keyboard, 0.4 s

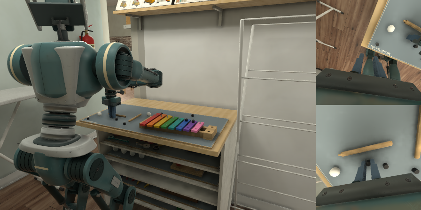R -287 435 1244, -1 100 0, 88 0 -47, 14. L -475 331 1219, 0 100 0, 95 0 -31, 28. Base. Camera 460, -1 29 96, 100 2 0

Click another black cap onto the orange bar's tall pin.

R> d23 r25 s9 x7
